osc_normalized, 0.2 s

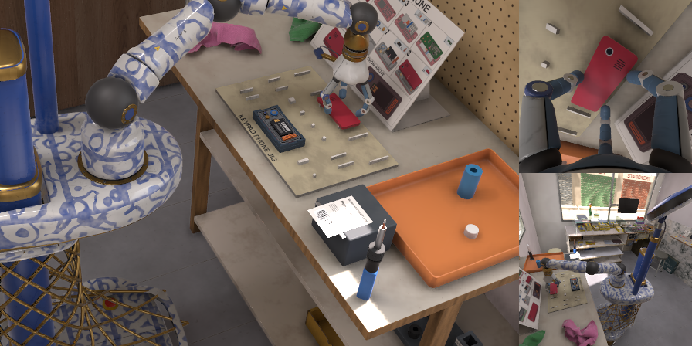R 644 19 40, 0 0 -100, 99 14 0, 71, tips 0 -44 147, 37 22 146, -38 22 146. Base. Camera -265 -1440 1351, 32 66 -68, 93 -35 10

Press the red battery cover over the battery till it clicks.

[0.000, 0.000, 0.000, 0.000, 0.000, 0.000, 0.25, 0.000, 0.069, 0.000, -0.058, -0.032, 0.000, 0.058, -0.032, 0.000, 0.000, 0.000, 0.000]
